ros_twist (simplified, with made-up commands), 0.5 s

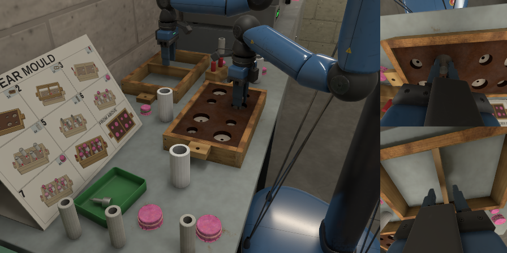R 619 -211 78, 0 0 -100, -12 -99 0, 44. L 312 30 67, 0 0 -100, 37 93 0, 21. Base. Camera 248 925 555, 20 -81 -55, -97 -24 0

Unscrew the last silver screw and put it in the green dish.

right_twist: {linear: {x: 0.000, y: 0.000, z: 0.000}, angular: {x: 0.00, y: 0.00, z: 0.00}}
right_gripper: {position: 0.044}
left_twist: {linear: {x: 0.000, y: 0.000, z: 0.000}, angular: {x: 0.00, y: -0.02, z: 2.05}}
left_gripper: {position: 0.000}
cmd_vel: {linear: {x: 0.000, y: 0.000}, angular: {z: 0.000}}
